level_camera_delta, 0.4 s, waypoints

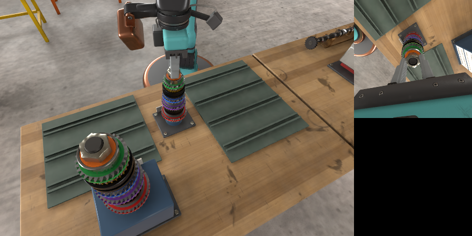R -4 329 388, 0 100 0, 12 0 -99, 29. Camera 559, 1 82 58, 100 -1 0

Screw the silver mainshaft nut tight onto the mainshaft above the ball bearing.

R501500500500617500493
